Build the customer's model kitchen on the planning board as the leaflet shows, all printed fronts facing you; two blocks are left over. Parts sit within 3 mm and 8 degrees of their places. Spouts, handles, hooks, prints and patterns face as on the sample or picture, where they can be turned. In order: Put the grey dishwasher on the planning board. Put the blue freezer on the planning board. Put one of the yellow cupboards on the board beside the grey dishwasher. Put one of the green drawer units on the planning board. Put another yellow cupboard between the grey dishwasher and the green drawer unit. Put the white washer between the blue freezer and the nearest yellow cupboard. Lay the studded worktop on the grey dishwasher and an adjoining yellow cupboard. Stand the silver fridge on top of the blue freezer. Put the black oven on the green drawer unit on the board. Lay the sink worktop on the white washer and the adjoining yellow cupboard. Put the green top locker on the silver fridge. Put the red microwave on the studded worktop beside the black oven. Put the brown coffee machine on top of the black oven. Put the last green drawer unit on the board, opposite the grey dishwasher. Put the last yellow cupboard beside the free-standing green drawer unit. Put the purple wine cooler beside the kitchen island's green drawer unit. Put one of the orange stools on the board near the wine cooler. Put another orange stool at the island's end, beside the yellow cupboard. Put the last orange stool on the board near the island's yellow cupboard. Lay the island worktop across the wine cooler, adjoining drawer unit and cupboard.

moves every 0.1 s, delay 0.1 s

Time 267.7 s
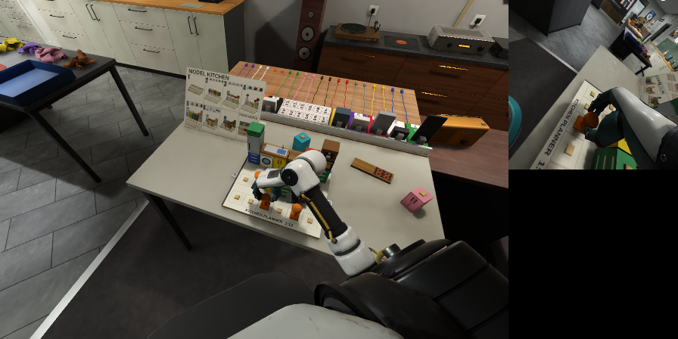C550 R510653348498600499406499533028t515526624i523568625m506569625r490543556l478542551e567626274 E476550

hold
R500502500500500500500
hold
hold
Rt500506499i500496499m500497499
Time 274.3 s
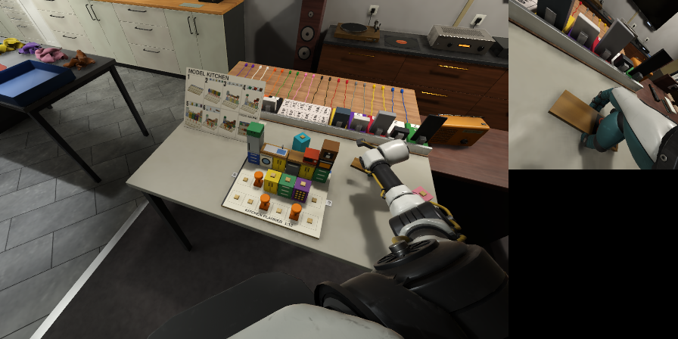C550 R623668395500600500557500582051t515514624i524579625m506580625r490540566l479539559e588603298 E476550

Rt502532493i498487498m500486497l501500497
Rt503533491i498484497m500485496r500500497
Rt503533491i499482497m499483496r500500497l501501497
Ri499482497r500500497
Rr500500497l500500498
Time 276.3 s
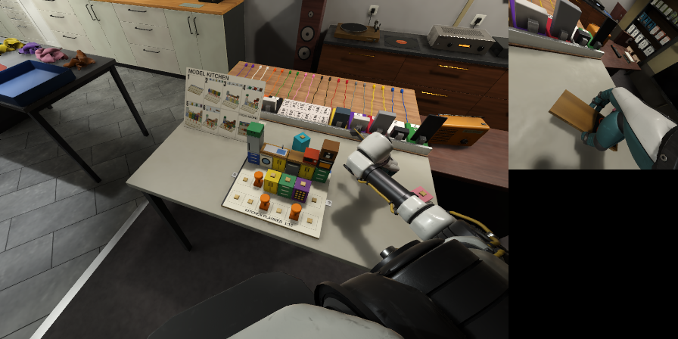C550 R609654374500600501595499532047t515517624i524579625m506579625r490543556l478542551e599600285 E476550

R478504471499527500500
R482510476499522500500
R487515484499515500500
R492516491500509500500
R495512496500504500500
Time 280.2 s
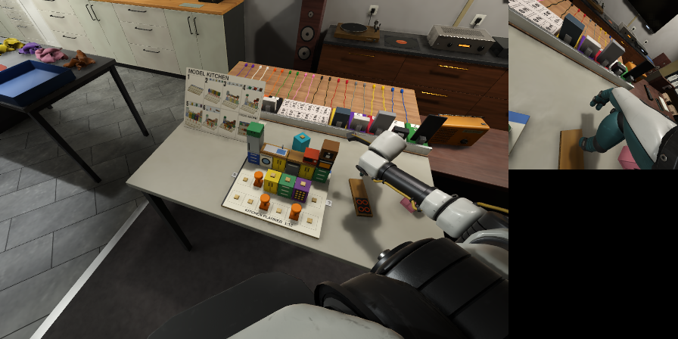C550 R606651385500600499552501585066t515506625i524587626m506587625r490541567l478539560e607589285 E476550

R498501509501472501500
R498500507500474500500
R498500506500476500500
R497501505500478500500
R496500503501480500500
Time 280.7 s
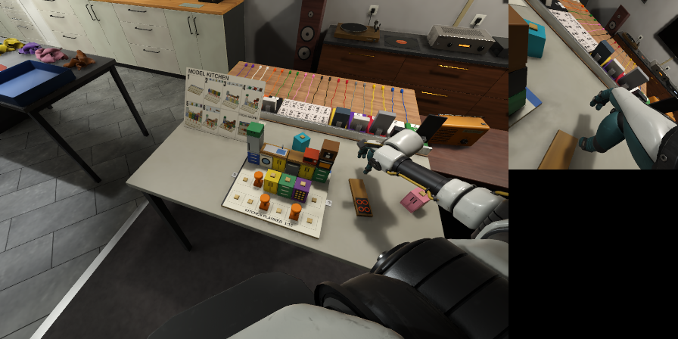C550 R606651389500600499504501600066t515506625i524587626m506587625r490541567l478539560e610581287 E476550

R496501502500482500500
R496501500500482500500
R495501500500482500500
R495500500500482500500
R495500499500482500500
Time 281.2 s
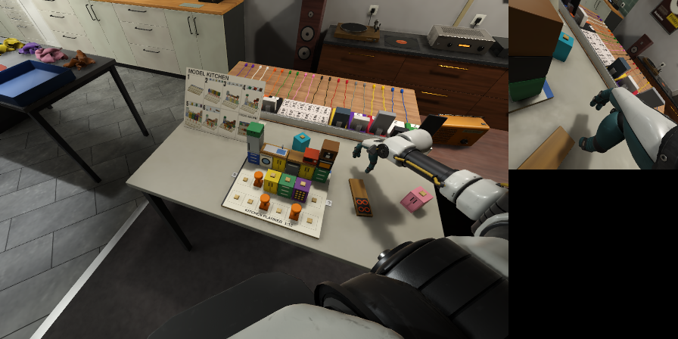C550 R604652389500600500473500596066t515506625i524587626m506587625r490541567l478539560e610580290 E476550

R494500498500481500500
R493500497500480499500
R493501496500479500500
R492501495500477500500
R490501493500474500500
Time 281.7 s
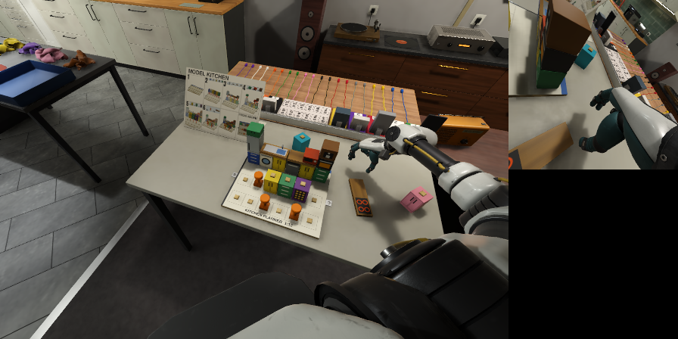C550 R601651388500600500441500581066t515506625i524587626m506587625r490541567l478539560e607581293 E476550

R488501491500471500500
R487500489500470500500
R486500487500469499500
R485501484500469499500
R485503483499470500500
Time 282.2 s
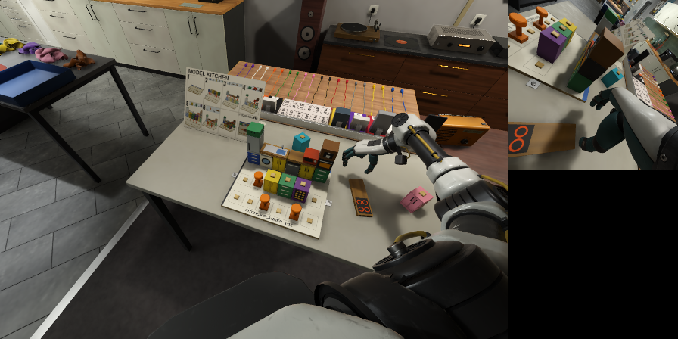C550 R596651383500600501411500546066t515506625i524587626m506587625r490541567l478539560e602585298 E476550

R486509484499474500500
R488515487500480500500
R491518490500486500500
R494516494500492500500
R497509497
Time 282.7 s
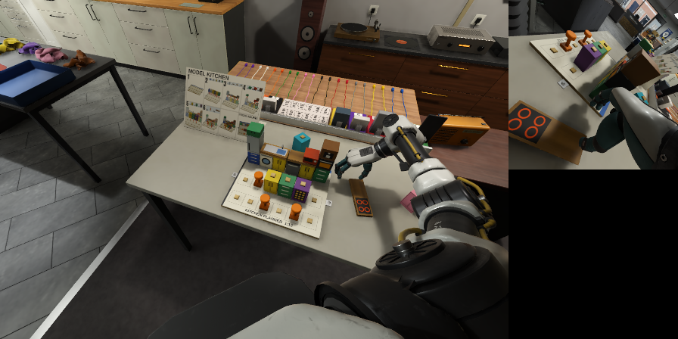C550 R591657376500600501400499510066t515506625i524587626m506587625r490541567l478539560e595590302 E476550

hold
hold
hold
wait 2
B496499500
B486497500
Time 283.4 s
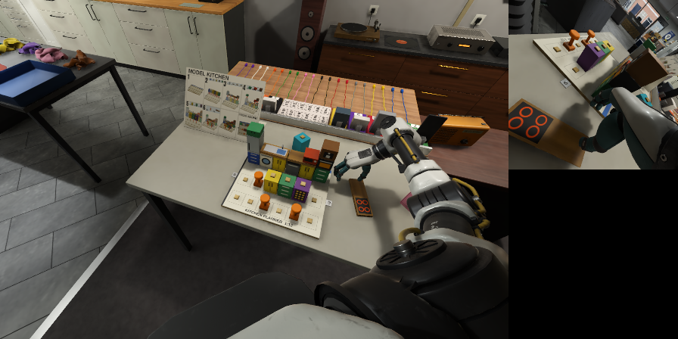C550 R591659376500600500400500509066t515506625i524587626m506587625r490541567l478539560e594592303 E476550

B472495501
R501500496500500500500 B463493501
B462492501
B471494501
R497501502 B484497500
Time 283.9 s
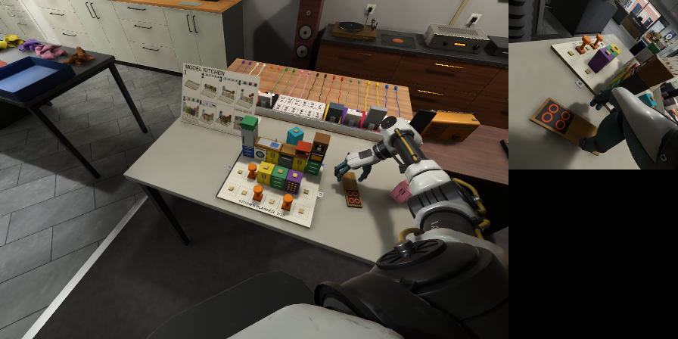C550 R591659376500600500400500509066t515506625i524587626m506587625r490541567l478539560e594591304 E476550

hold
hold
hold
hold
hold
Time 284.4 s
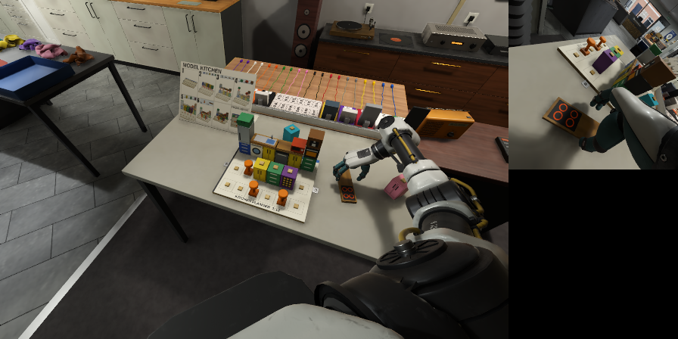C550 R590659376500600500400500509066t515506625i524587626m506587625r490541567l478539560e594592302 E476550

hold
hold
hold
R497507500
R497514500
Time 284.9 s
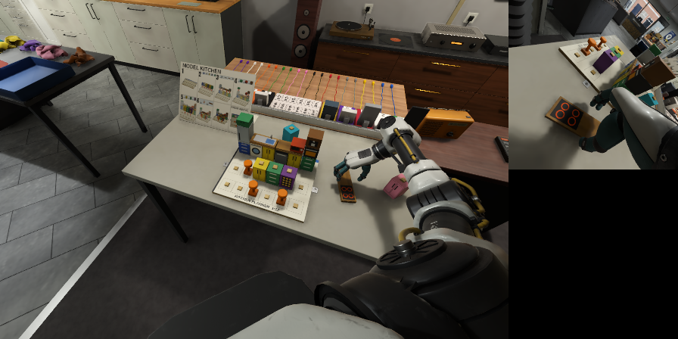C550 R590659376500600500400500509066t515506625i524587626m506587625r490541567l478539560e593592303 E476550

R498522500
R499523500t500503500i500497500m500497500
R498517499t500507500i500498500r500500499l500500499
R498508499t500503500i500498500l501500500
R499502499500499499500t500508500i500497500m500496500r500500499l501500499
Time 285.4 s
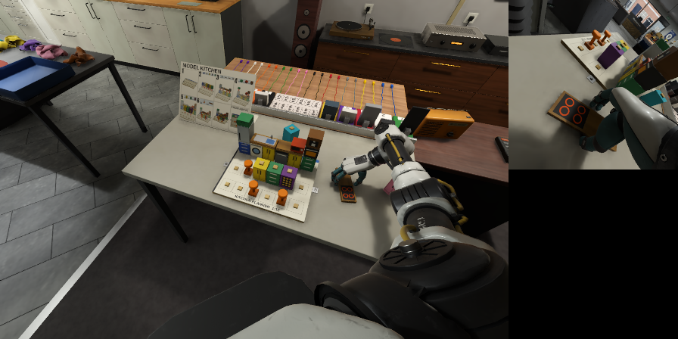C550 R590668376500600500400500509060t515510625i524585626m506585625r490541566l478539559e587595307 E476550

Rt500499500i500499500m500499500l501500500
hold
Rt500504500i500496500m501495500r500500501
Rt500504500
Rm500495500
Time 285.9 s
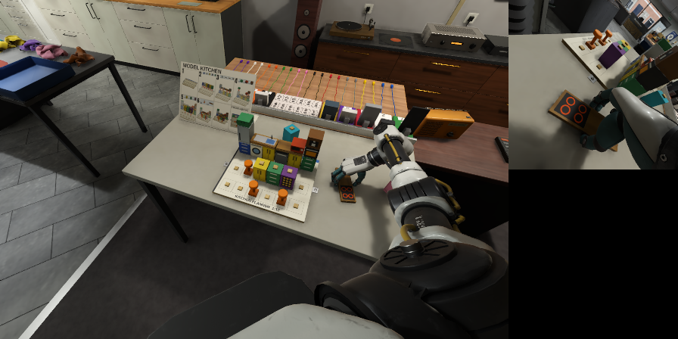C550 R590668376500600500400500508057t515511625i524584626m506582625r490540566l479539559e586595308 E476550

Rt500499500i500495500m499500500
Ri500495500
hold
Ri500494500
Rt500507499i500496499m501497499r500500499
Rt501520497i499491498m500491498r500500497l500501498
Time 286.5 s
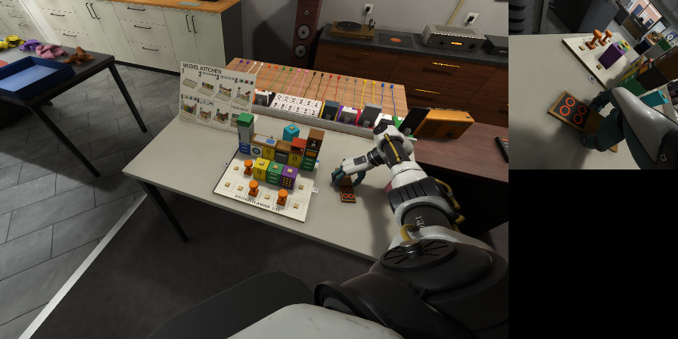C550 R590668376500600500400500508052t515512625i524578626m506580625r490540566l479539559e586594308 E476550

Rt502531493i498486497m500486496l500500497
Rt503533492i498483497m500485496r500500497
Rt503533492i498482497m500484496r500500497l500500498
Rr500500497l501501498
Rm499484496r500500497l501501498
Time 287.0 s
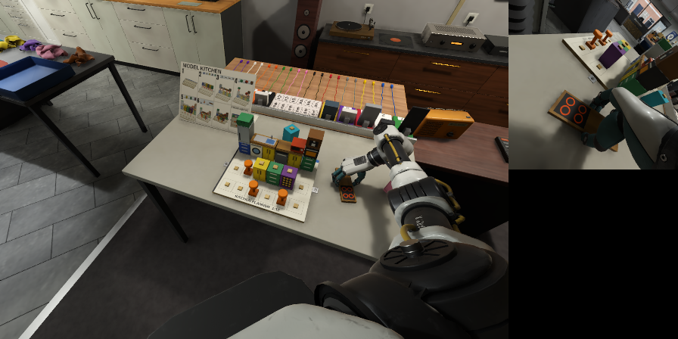C550 R590668376500600500400500508047t515515624i524577625m507578625r490540562l479539556e586595308 E476550

Rt503533491r500500497l500501498
hold
R500498501500501500500r500501497l500500498
R502491503500502500500
R506480509500506500500l500501498
R512467517500511500500r499501499
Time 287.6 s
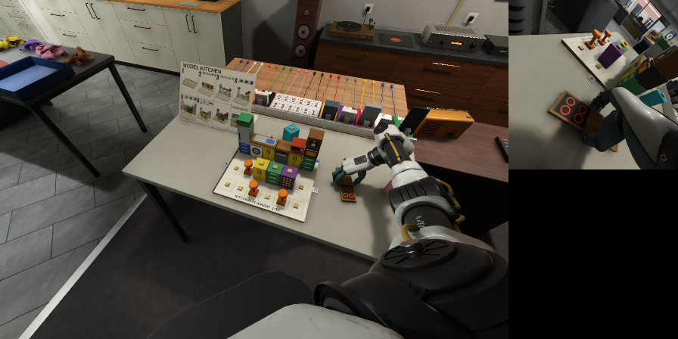C550 R591666377500600500400500510047t515515624i523578625m506578625r491541557l479540552e588593308 E476550

R515459524500516500500
R516455529500520499500
R514455530500523499500r500501499
R509455529501524500500
R504457525501524500500
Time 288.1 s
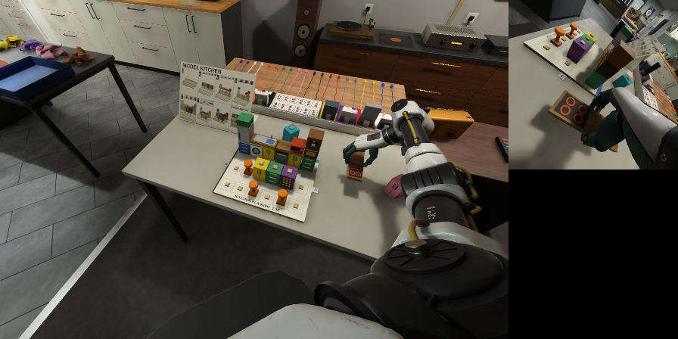C550 R598647389500600499407501537047t515515624i523578625m506578625r490542556l478541551e590585311 E476550

R498460519500523500500
R493463514500521500500
R489465511500520500500
R485468508500519500500
R482472506500518500500
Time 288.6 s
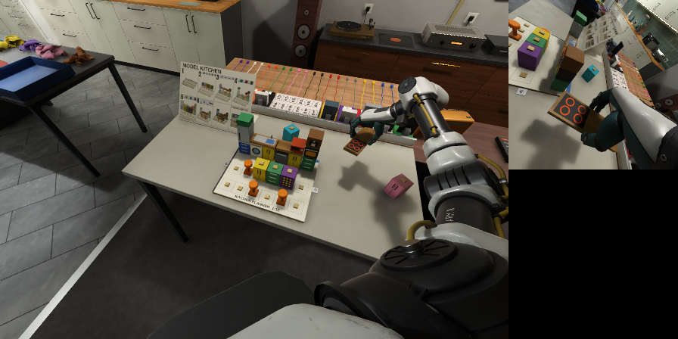C550 R597626399500600500428500570044t515517624i523576625m506577625r490543556l478541551e598580306 E476550

R480477504500517500500
R478483502500516500500
R476488500500516500500
R474493498500516500500
R471497497500516501500
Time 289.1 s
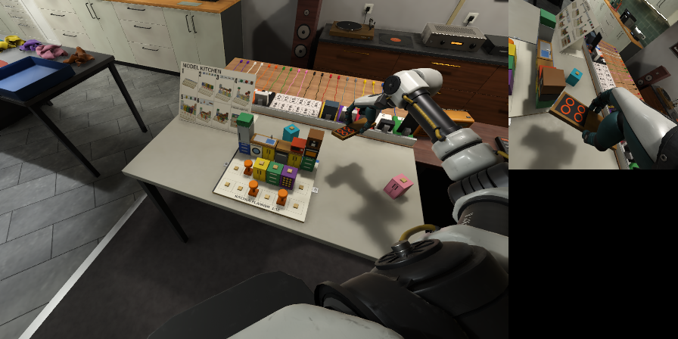C550 R586615400501600500454501589042t515519624i523575625m506578626r490543556l478541551e605576300 E476550

R468500495500516501500
R463501493500517500500
R457501491500518500500
R452501489500518500500
R449501487500518500500
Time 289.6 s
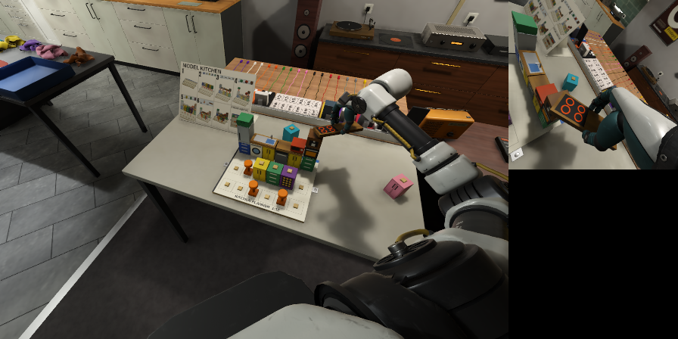C550 R570614397500600500479500598042t515519624i523575625m506578626r490543556l478541551e601584299 E476550

R450501486500518500500
R450501485500517500500
R451503484500515500500
R452505484499513499500
R453511483499513499500
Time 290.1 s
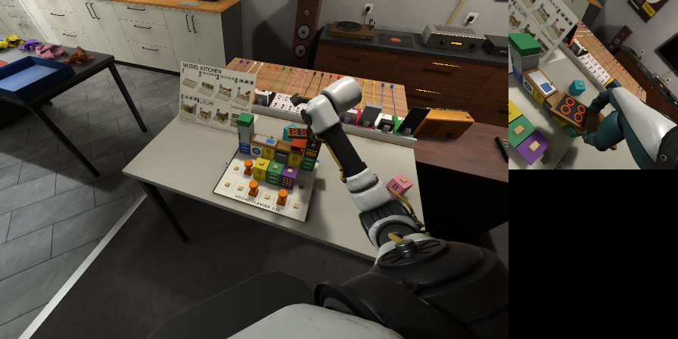C550 R544615389499600501512499599042t515519624i523575625m506578626r490543556l478541551e563614303 E476550

R453516483499512499500
R456525483499511499500
R459534484500510500500
R469542487500508500500t504529492i499484496m500483494
R483545492
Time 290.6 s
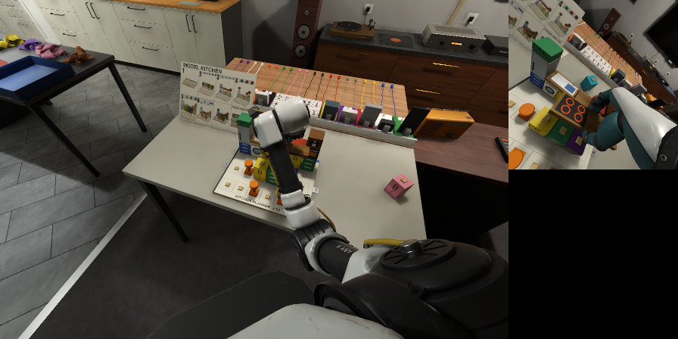C550 R524624381499600500530500595042t515519624i523575625m506578626r490543556l478541551e535623295 E476550

R494540497
R499529499
R499517499500500500500
R499507499
hold
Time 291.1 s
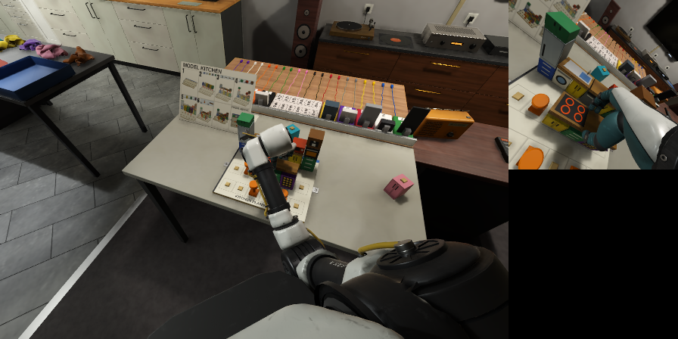C550 R520641379499600500533501594042t515519624i523575625m506578625r490543556l478541551e531627286 E476550

hold
hold
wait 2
R500500499t505529492
hold
hold
